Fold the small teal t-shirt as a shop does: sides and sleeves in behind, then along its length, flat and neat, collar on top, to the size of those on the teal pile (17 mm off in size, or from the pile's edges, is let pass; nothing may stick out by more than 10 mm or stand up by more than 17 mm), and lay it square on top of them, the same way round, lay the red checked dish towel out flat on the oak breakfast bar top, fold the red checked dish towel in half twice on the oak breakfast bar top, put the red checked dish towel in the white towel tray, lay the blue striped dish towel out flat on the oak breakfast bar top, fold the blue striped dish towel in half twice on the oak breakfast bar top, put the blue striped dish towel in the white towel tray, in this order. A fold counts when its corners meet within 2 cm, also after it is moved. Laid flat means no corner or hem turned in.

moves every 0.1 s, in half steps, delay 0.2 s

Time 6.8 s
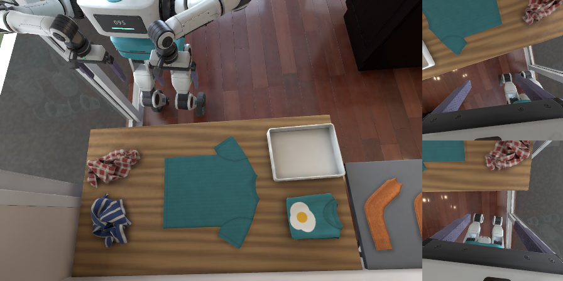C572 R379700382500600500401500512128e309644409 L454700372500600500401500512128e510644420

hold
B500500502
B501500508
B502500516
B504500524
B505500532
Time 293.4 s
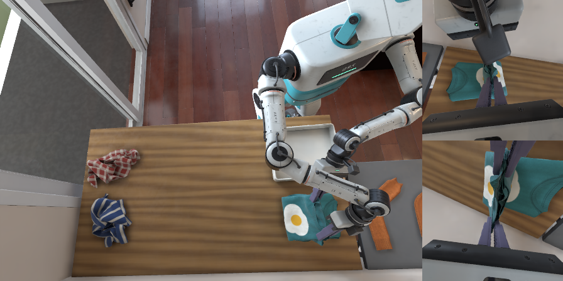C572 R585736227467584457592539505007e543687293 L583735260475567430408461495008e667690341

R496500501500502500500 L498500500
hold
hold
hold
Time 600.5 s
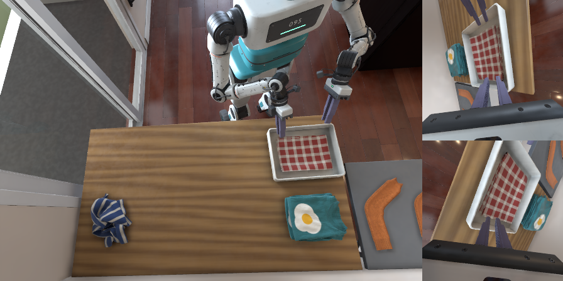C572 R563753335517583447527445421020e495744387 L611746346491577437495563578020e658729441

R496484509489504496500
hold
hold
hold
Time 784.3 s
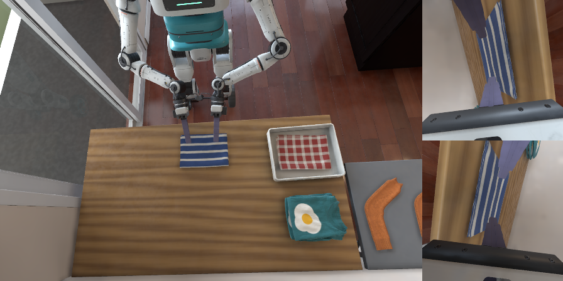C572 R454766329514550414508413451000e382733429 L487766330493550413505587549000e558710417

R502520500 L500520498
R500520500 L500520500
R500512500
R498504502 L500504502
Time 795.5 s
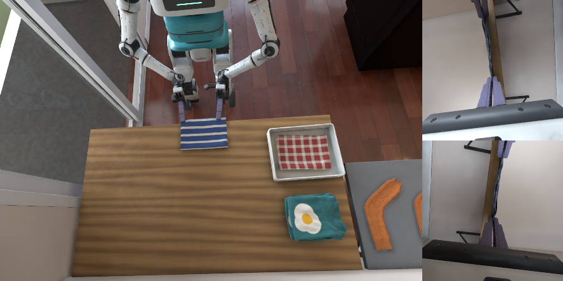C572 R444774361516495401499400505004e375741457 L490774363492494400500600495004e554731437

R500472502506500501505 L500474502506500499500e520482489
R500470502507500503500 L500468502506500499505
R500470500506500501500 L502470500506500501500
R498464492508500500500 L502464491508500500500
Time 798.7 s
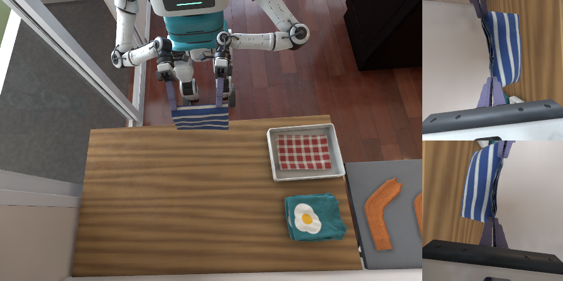C572 R447713349515534407501406466004e375730429 L493714351492534406499594534004e573697420

hold
hold
hold
hold
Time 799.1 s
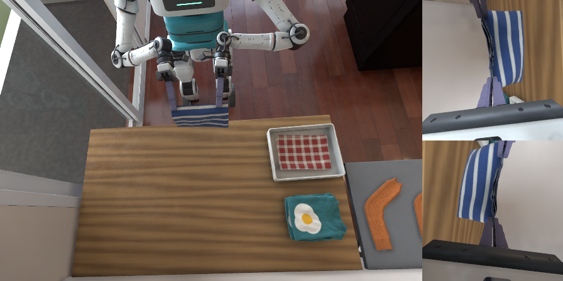C572 R447714349515534407501406466004e375730429 L493714351492534406499594534004e573697420

hold
B501500503
B502500509
B502500516
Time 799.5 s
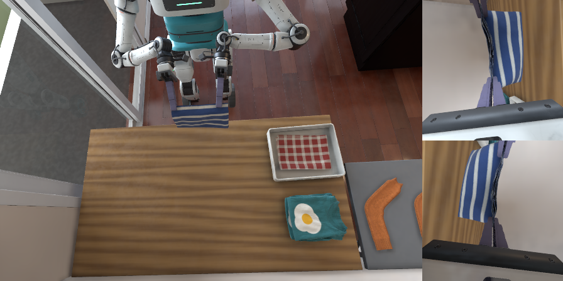C572 R447714349515534407501406466004e374730429 L493714351492534406499594534004e573697420

R500500500 B502500524
R500500500500498500500 B503500532
R502500500 L502500500 B504500539
R502500500 B505500546
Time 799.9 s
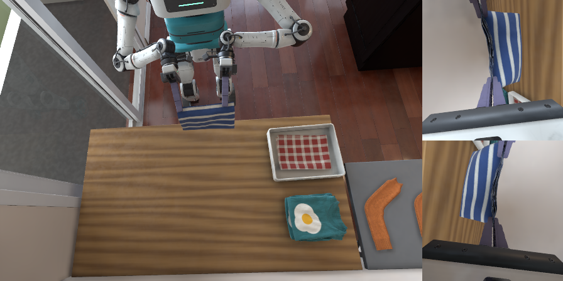C572 R457713347523534409504406466004e378730422 L503713353499534406497594534004e578697427

B506500552
L502500502 B507501558
B507501563
R502500500 B507500568
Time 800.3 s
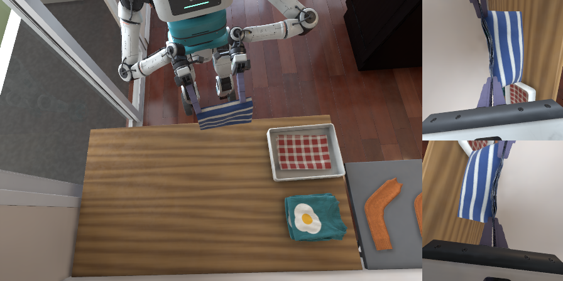C572 R476713345535534413509406467004e386729410 L520714357511534406492594533004e584697439

B507500572
B508501575
B509501578
B509501580
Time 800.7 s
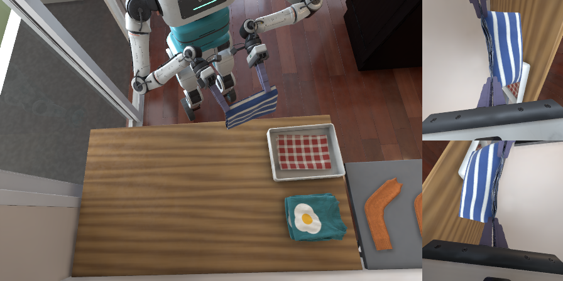C572 R506713348553534422515406470004e404730393 L547714369531534411485594530004e591697462

R500500502 B508500581
B508500581
B509501580
B509501579
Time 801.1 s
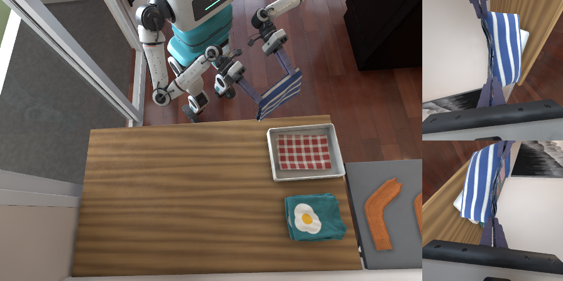C572 R543713361573534440523406475004e436730374 L576714393555534423477594525004e593697498

B508501577
B508500575
B508500571
R500500498 B507501567
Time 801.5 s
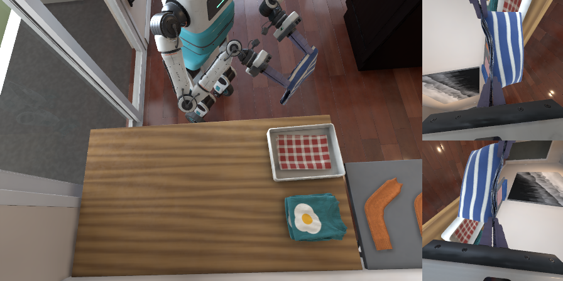C572 R571713380585534459529406482004e464730367 L596714419571534438472594519004e586697524

B506501562
B506500557
B506500551
B505500545
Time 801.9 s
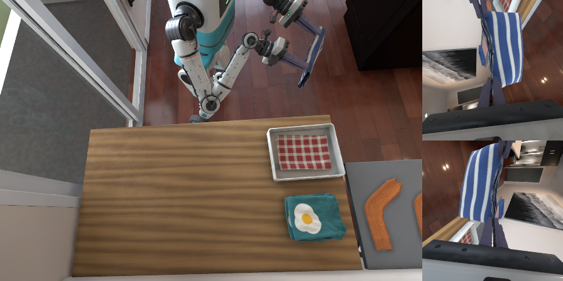C572 R588713398591534475531406487004e482730366 L606714440581534452469594514004e579697540

B504500538
R498500498 B503500531
L500500498 B502500523
B502500515
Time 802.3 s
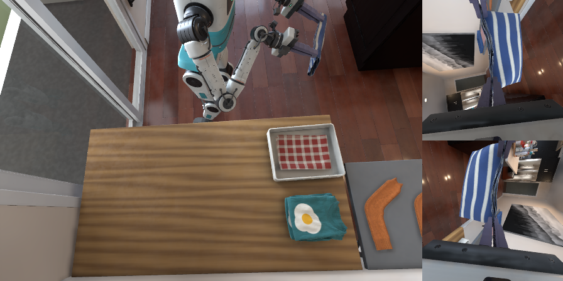C572 R599714414593534488533406491004e501730368 L611714459587534464467594509004e568697556

R500498498 L500500498 B501500507
R500500498 B504500502
B514500500
B527500500
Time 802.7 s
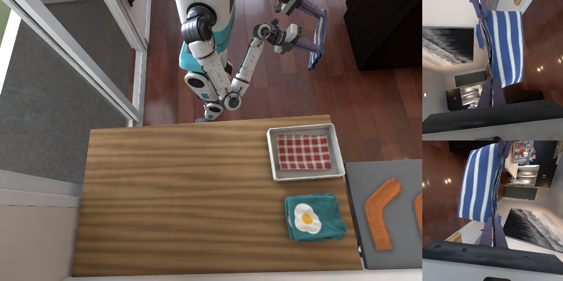C572 R601713417594534491533406492004e505729368 L612714462588534467467594508004e566697558

B539500501
B549500501
B556500501
B560500501
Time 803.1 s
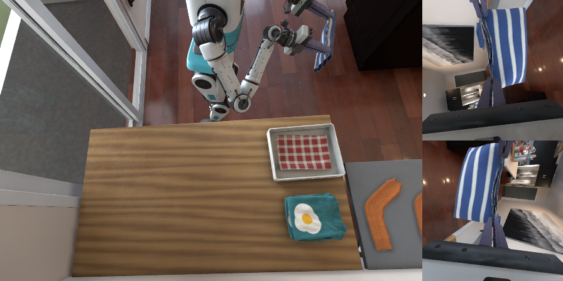C572 R614713414594534491533406492004e515729366 L624714459588534467467594508004e577697556

B561500501
B559500501
B553500501
B545500501
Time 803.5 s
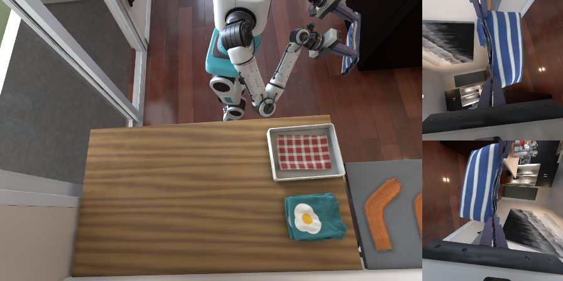C572 R641714409594534491533406492004e541729360 L651714454588534467467594508004e602697550

B534500500
B522500500
B509500500
B501500496
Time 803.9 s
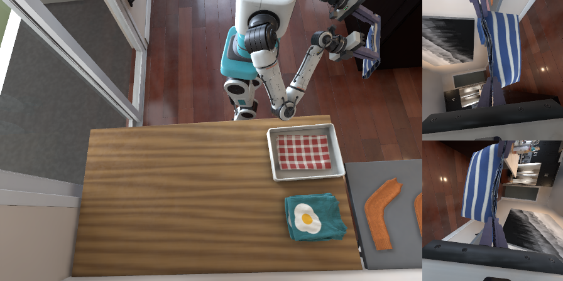C572 R659714405594534491533406492004e561729356 L669714450588534467467594508004e622697546

B500500488
B503500478
R502502498 L502502498 B505500469
L501500496 B506500460
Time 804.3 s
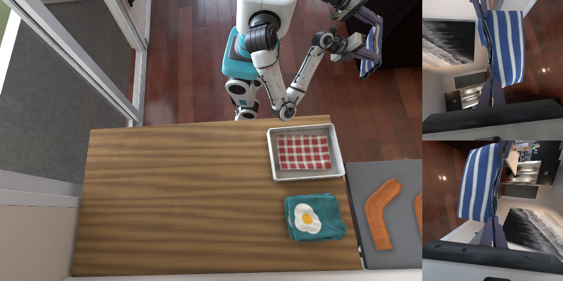C572 R658713400593534488533406491004e560729354 L670713445587534464468594509004e628697542

B507500452
R500500498500502500500 B508500445
R500500498 B509500439
B510499433
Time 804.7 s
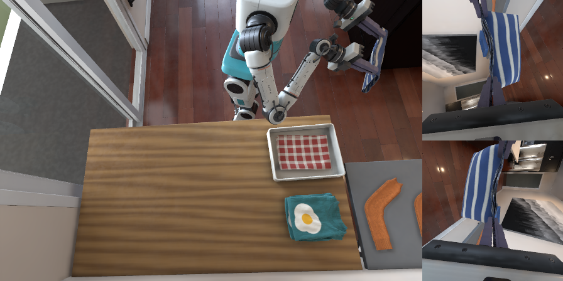C572 R653713385591534476532406487004e552729352 L670713427582534454469594513004e638697531

L500500498 B511499428
R500500498 B511499425
B511499423
B511499421
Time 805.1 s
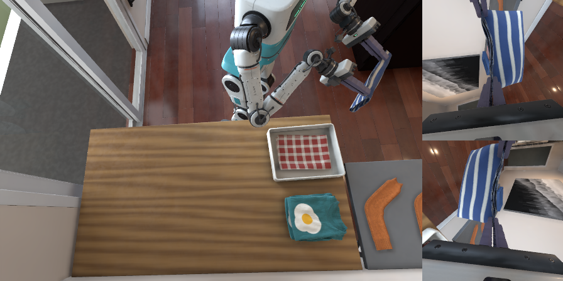C572 R639713359584534457528406481004e534730349 L665714397570534437472594519004e655697507

L498500500 B510499421
L498500500500502502500 B510500422
B511500425
R500500500 L500498502500500500500 B511499428
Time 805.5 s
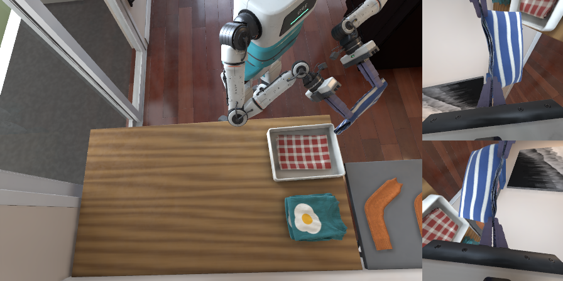C572 R613713333569534436522406474004e507730352 L649714362550534421478594527004e671697466

L502500500 B509499433
B508499438
B508500444
B507500451
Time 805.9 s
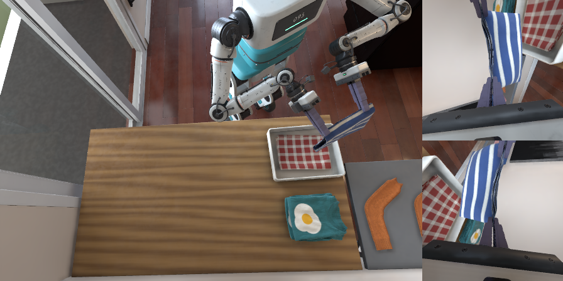C572 R590713317554534423516406470004e490729358 L631714339532534412484594531004e674697436

R502500500 B506500459
B505500468
R502500502 L500500502 B503500477
L502500502 B502500486
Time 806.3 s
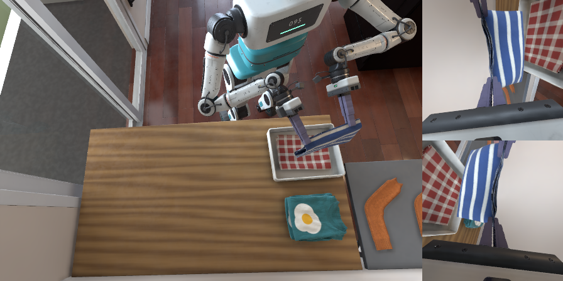C572 R575713311544534417512406468004e482730363 L618714327521534408488594532004e673697420

hold
L502500502
hold
hold
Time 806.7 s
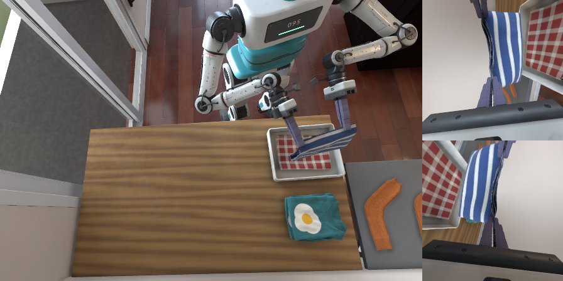C572 R571714309541534415511406468004e479730365 L614714324518534408489594533004e672697413

hold
L500500500
hold
hold
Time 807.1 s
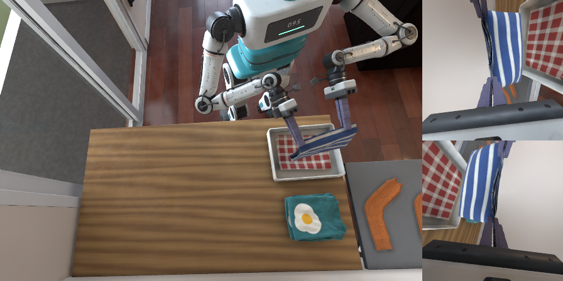C572 R571714310541534415511406468004e479730365 L615714325518534408489594533004e672697414

hold
hold
R496506493504504501500 L497504486504504501500
R493510487509508502500 L496510474507508503500
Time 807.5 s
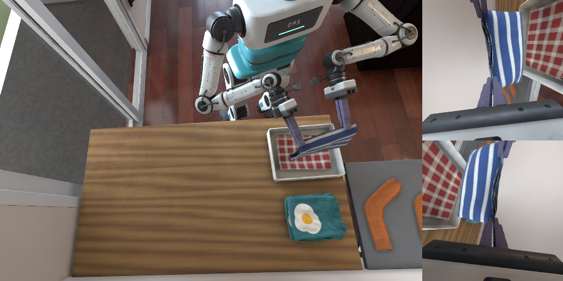C572 R571714310541534415511406468004e479730365 L615714325518534408489594533004e672697414

R493510485509508502500 L495512470509510502500
R493512485509508502500 L495510470509508502500
R490512484509508502500 L493510471509508502500
R490510484509508502500 L494512473509510502500
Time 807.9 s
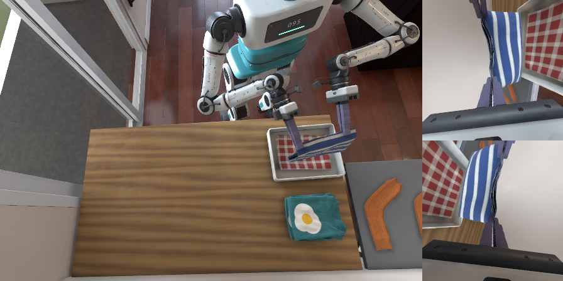C572 R570716307536539415511408462004e481730364 L614716319513539409490592538004e673695414

R493510485509510502500 L494512473509510502500
R493512485509510502500 L495510470511508502500
R492512483511508502500 L495510470511508502500
R490512484511508502500 L493510471509508502500
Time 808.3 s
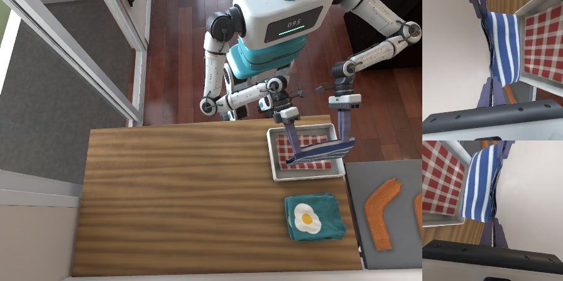C572 R568718303530545416509411456004e484729363 L613718313506545411491589545004e672693412

R491510486509508502500 L494512473509508502500
R493512487509508502500 L496512474509508502500
R496518491509506502500 L496516482509506502500
R499524494508504500500 L498524492509504502500
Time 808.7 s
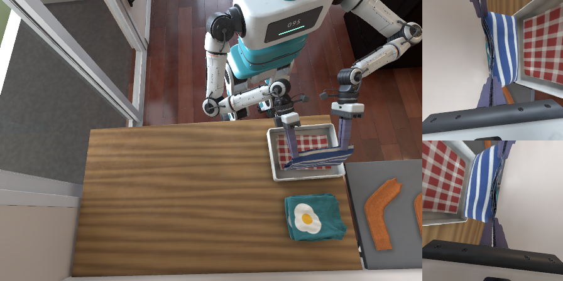C572 R566721300523552418507415448004e488728361 L611721305500553415493585552004e671690408

R499528496508502500500 L501528496509502502500
R500528498509500502500 L501530496508502500500
R500528498509500502500 L499530496508502500500
R502526498508502500500 L501526496508502500500
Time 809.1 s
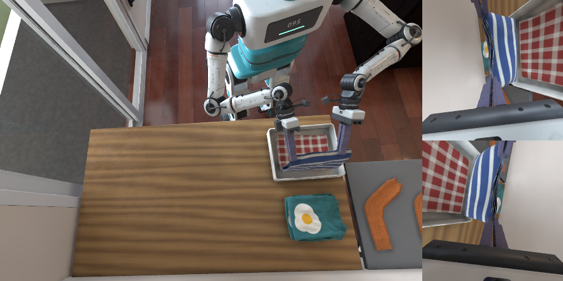C572 R565726299521557421507418443004e489729362 L611726304497557418493582557004e670691408

R502516500506502499500 L500514498506500501500
hold
hold
L500500500
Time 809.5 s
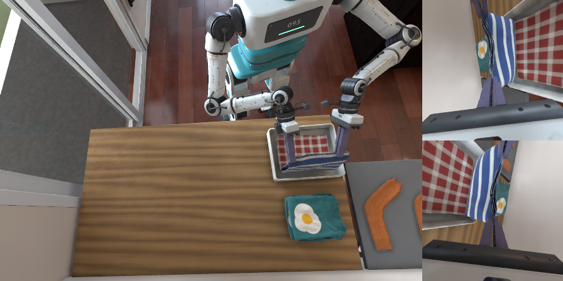C572 R565731298521561424506421439004e489730363 L611730303497561421493579561004e669691407

hold
hold
hold
hold
hold
